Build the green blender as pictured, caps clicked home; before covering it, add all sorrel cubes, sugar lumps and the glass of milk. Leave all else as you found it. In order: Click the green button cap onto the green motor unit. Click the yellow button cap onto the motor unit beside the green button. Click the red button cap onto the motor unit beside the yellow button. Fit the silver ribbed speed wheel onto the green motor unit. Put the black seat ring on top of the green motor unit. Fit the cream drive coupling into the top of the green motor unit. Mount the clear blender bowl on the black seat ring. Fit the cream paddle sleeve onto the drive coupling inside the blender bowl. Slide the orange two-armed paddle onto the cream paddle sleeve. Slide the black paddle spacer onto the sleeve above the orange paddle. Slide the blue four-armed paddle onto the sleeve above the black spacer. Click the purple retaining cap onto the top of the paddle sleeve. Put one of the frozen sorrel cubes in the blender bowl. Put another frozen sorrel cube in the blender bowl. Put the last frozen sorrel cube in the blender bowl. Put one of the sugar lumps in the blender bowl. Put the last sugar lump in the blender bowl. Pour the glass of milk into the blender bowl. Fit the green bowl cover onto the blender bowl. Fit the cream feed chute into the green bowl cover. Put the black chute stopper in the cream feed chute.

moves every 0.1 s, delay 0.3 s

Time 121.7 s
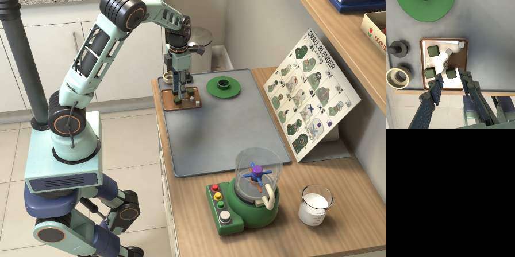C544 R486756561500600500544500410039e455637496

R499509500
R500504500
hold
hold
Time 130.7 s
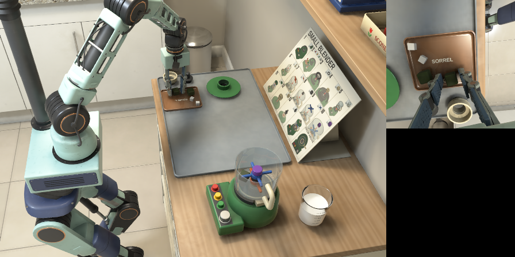C544 R483764573500600500405500468039e454641511

hold
hold
hold
hold
hold
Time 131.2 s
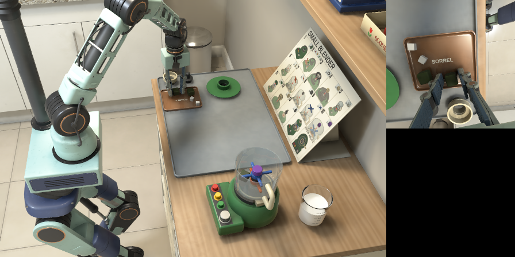C544 R483764573500600500405500468026e454641511

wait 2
R503493495
R507485487500501500500
R514479474500505500500
R520477462500509500500e492485471
R524476454500511500500
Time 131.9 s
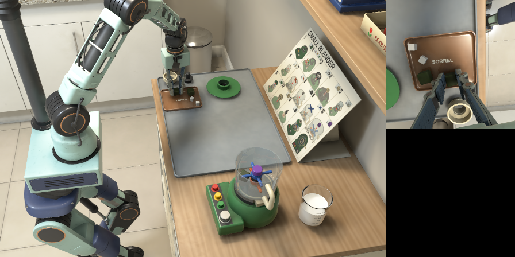C544 R484762572500600500405500468025e452639508

R525476452500510501500
R526475451500510500500
R526476451500510500500
R526476450499510500500
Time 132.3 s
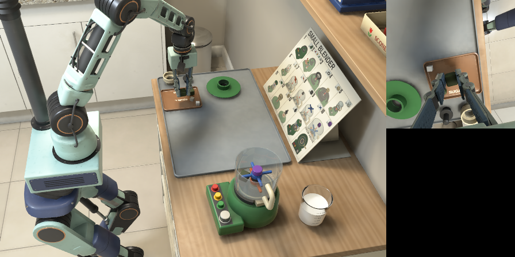C544 R493752555501600500402501481025e448633495

R527476450499510500500
R526477452499510500500
R525476451499510501500
R526476451500510500500
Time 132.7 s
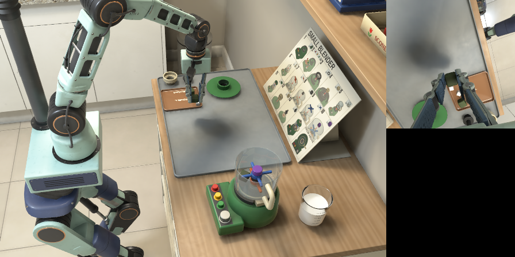C544 R504742533500600500400500496025e441629487

R526477451500510500500
R526476450499510500500
R526476451499510500500e506503486
R526477451499510500500
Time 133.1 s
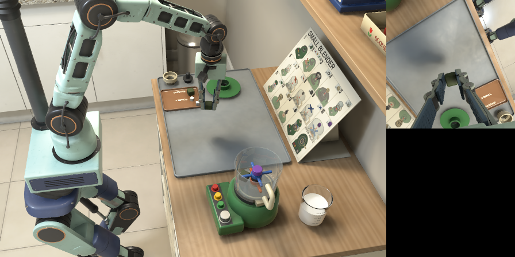C544 R515731511500600501401500511025e440628481

R526477451499510500500
R526477452500510500500
R526477451500510500500
R526477450500510500500
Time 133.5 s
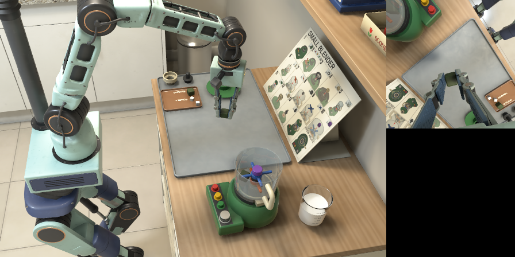C544 R526720489500600500404500526025e443629475

R526477450499510500500
R526478450499510499500
R525482452499510499500
R520498461499508500500
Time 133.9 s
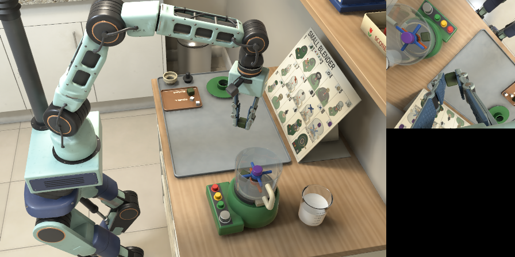C544 R537710468499600501409499541025e452634469

R515515474499506500500
R508526487e507507491
R503531494
R501530499
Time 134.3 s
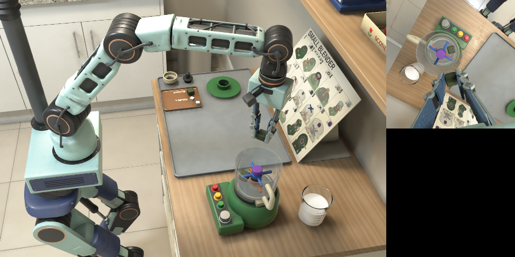C544 R547706449499600500415499552025e462642464

R500525501
R499513501
R499504500
hold
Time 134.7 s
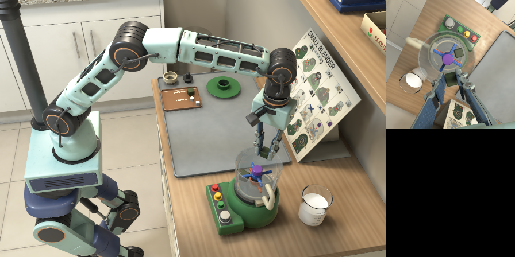C544 R548718447500600500416500554025e463643462

hold
R500500500501500500508
hold
R500500500500500500500
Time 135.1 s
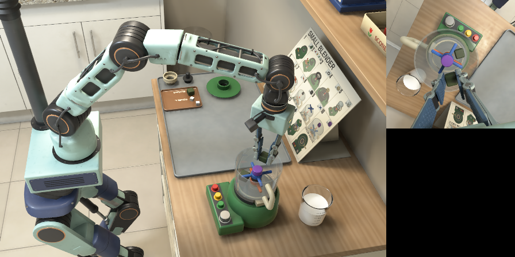C544 R548720447500600500416500554025e463643462

hold
R500493500
R500482500
R496474510500498500500
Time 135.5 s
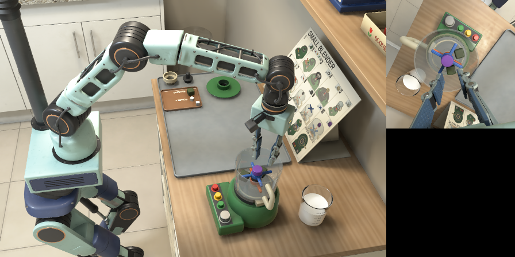C544 R548720447500600500416500554034e463643462

R490472526500495500500
R484483542500491500500
R479502552500489500500
R477517557500488500506
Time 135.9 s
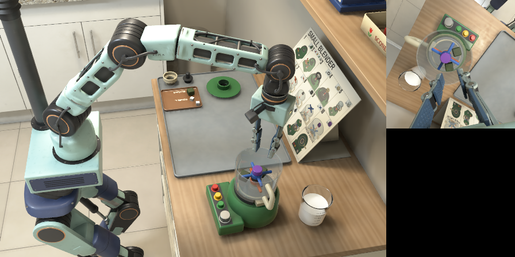C544 R546711452500600500414500551034e460640464

R477520557500488500500
R477520557500488501500e485491513
R477520557501488501500
R478520556501488500500
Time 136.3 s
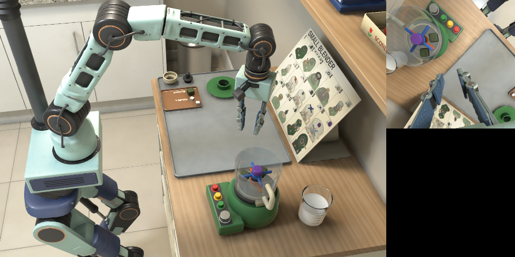C544 R537715475501600500406501535040e450633473

R477521558501488500500
R477520557500488500500
R477520557500487500500
R477520557501488500500
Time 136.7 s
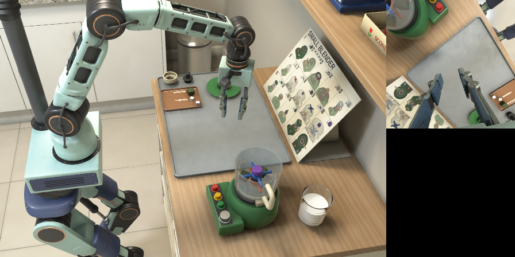C544 R527724501500600500401501517040e446630479

R477521557501488501500
R477521556501488501500e510506514
R477520557501488500500e511507515
R477520557501488500500
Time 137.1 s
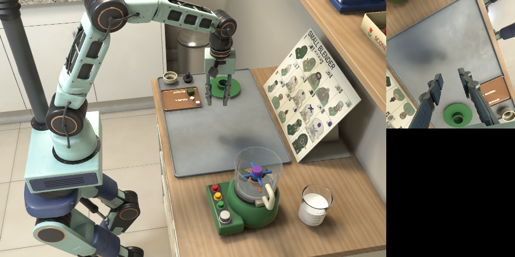C544 R517734526500600500400500498040e446631486

R477521557500488500500
R477521557500488500500
R477520556501487500500
R480518549501489500500
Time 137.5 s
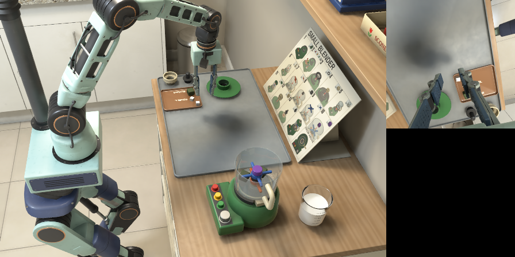C544 R507743550500600500402500480040e452635495

R485515537501492500500
R491512523
R497509509
R500505501501499499500e504502498
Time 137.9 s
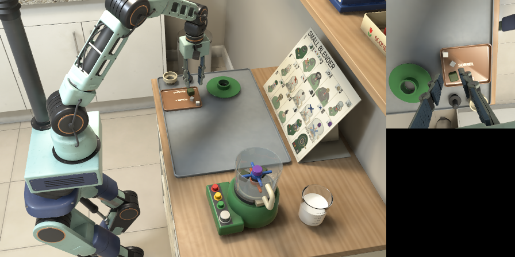C544 R498750572500600499406499465040e456641507

Re503501496
hold
hold
hold
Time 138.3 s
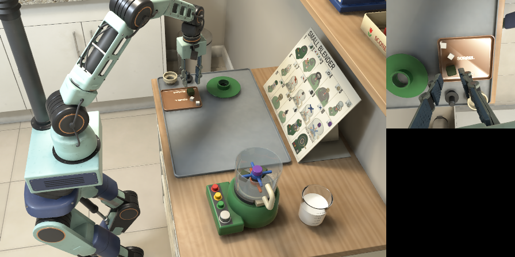C544 R498753574500600500407500463040e458643508

R500506500500502501500
R499513500500503501500
R499518500
R499517500
R499513500
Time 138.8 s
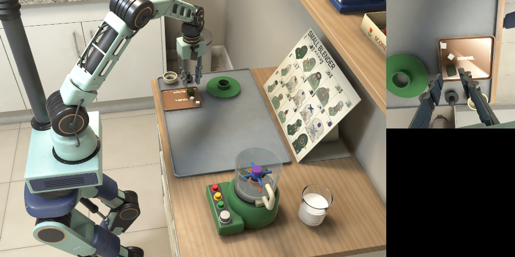C544 R497755574500600500406500465040e458644508

R500509500
R500504500
hold
hold
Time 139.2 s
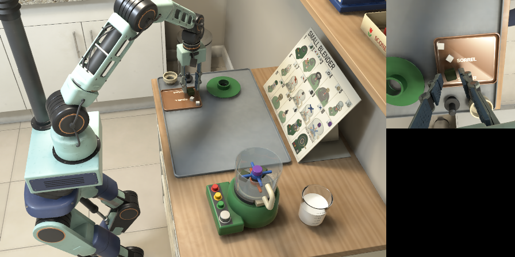C544 R497761574499600500406500465040e460646510

R501500500500500500485
hold
hold
hold
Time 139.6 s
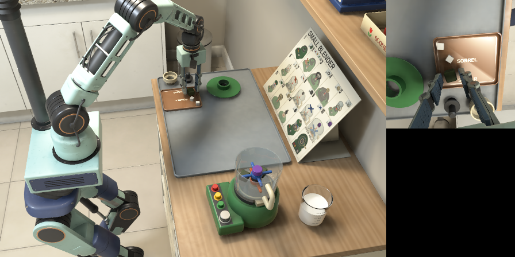C544 R497762574500600500406500465040e460646510

R500500500500500500497
hold
hold
R501490498500500500496
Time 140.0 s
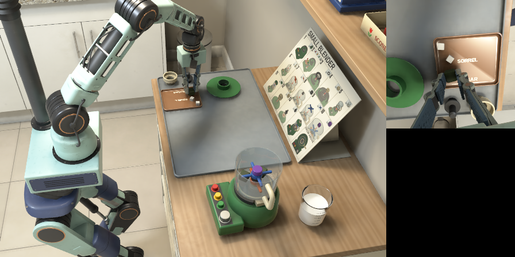C544 R497762574499600500406500465025e460646510

R502480493500500500509
R507471481500498500500
R513467468500495500500
R517465458500494500500
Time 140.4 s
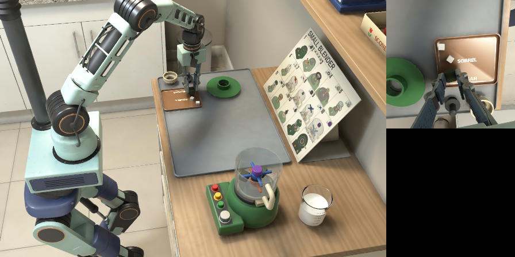C544 R498758573500600500406500465025e459644508

R518467453499494501500
R519468451499494501500
R519470452500494501500e488488473
R519469452499493500500e488490475
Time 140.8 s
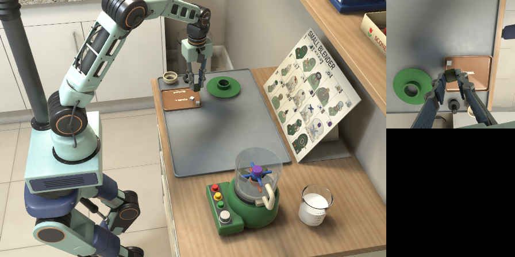C544 R504743556500600500409500458025e453636496

R520469451499493500500
R520471451499493500500
R520473451500494500500
R521474449500493500500
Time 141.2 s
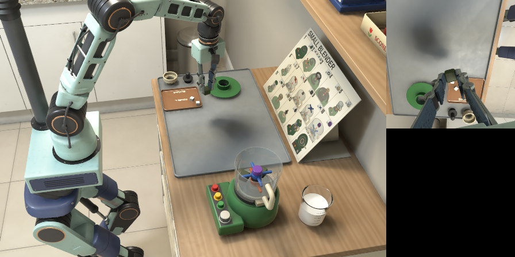C544 R513729534500600500414500449025e447631485

R520477448499493500500
R521479446499493500500
R521481447500493500500
R521484447500493500500
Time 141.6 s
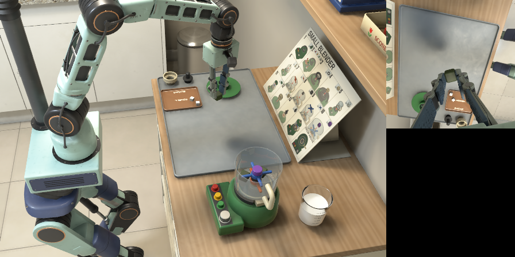C544 R521718512500600500420500440025e443629478

R522486446499493500500e510506482
R523488444499493500500e513508480
R522492444500493500500e514510481
R522494443500492499500e516512480
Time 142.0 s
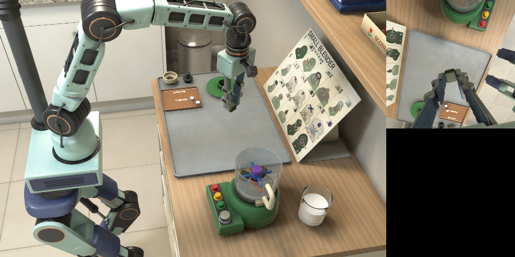C544 R531710488500600500427500432025e446631471

R522496444499492499500e517514479
R522496445499493500500
R522498445499493500500
R521503446499492499500
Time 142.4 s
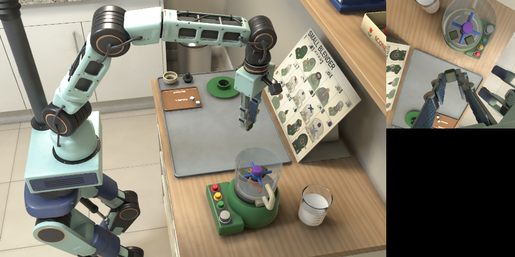C544 R540707463500600500435500424025e453636462

R518508454500493499500
R513517467499495499500
R508526480
R504527492
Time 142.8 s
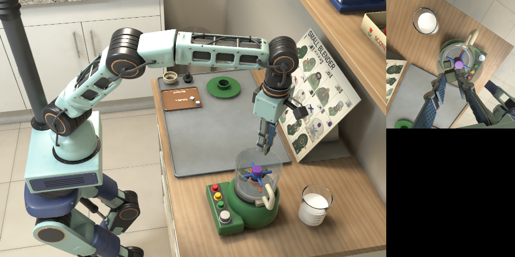C544 R549708440500600500444500417025e463646453

R501523497500500500500
R500513499
hold
hold
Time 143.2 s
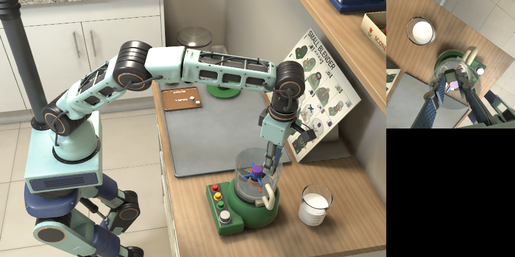C544 R551719435500600500446500416025e465649450

hold
hold
R500500501500500500510
R500500501500500500508
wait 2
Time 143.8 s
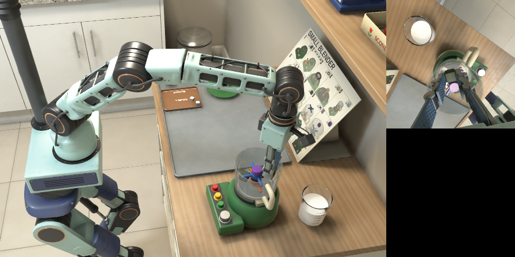C544 R551720435500600500446500416025e465649450

R500498500
R499490501
R498481505
R492477521
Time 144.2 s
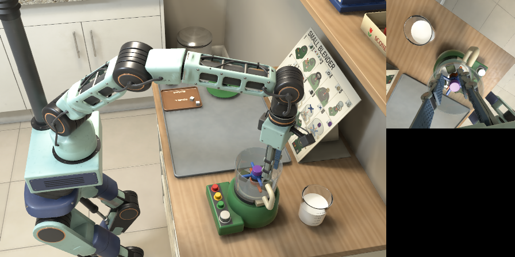C544 R551720435500600500446500416034e465649450

R485478538
R479487550500499500500e476475517
R477497555500499500494e475477518
R477502555500499500500e478480519
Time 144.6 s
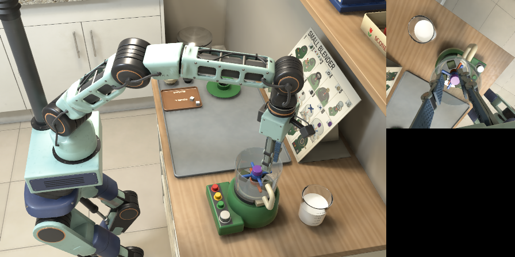C544 R549712441500600500446500416034e461644455

R477502557
R477504556501499501500
R477506557
R477509556500499501500
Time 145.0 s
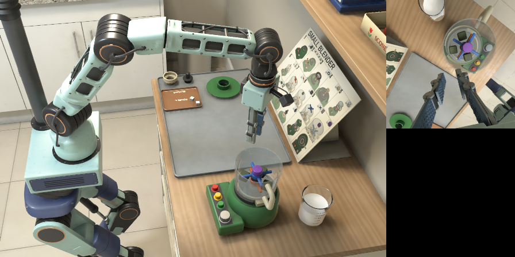C544 R539710465501600499447500415028e450634463

R476512557500499500500
R477516555501499500500
R478518554501499500500
R478521552
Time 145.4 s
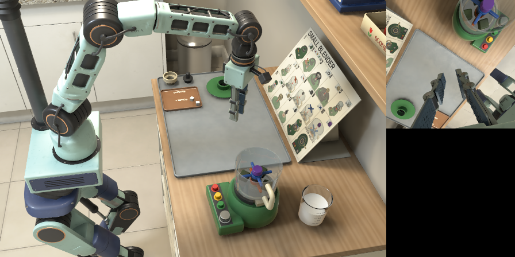C544 R529714490500600499448499414028e444630472

R478523552500499501500e505502510
R478526552
R480528550501499500500
R479530550
